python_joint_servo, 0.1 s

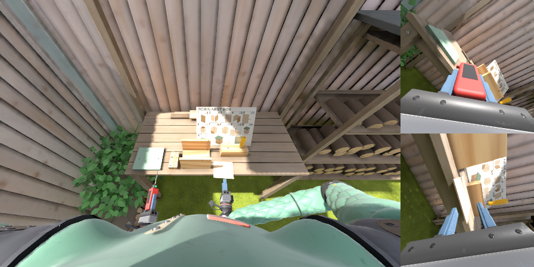R joints 28 41 -112 111 -62 -100 27, 403 -151 785, 99 -7 -13, 13 -1 99, 45. L joints 7 57 -96 117 -87 -92 -15, 308 268 838, 100 1 1, 0 -71 71, 42. Torso joints 891. Base. Head 0 52. Camera 131 2 1643, 61 0 -79, 0 -100 0
right.servo_j([0.497, 0.712, -1.948, 1.943, -1.088, -1.746, 0.471])
right.gripper.move(0.045)
left.servo_j([0.126, 1.003, -1.670, 2.050, -1.515, -1.606, -0.258])
left.gripper.move(0.042)
torso.move(0.891)
base.move(0.000, 0.000, 0.000)
head.move(0.000, 0.906)

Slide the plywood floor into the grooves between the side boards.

right.servo_j([0.448, 0.684, -1.895, 1.833, -1.197, -1.743, 0.506])
left.servo_j([0.126, 1.002, -1.670, 2.049, -1.518, -1.608, -0.258])
left.gripper.move(0.032)
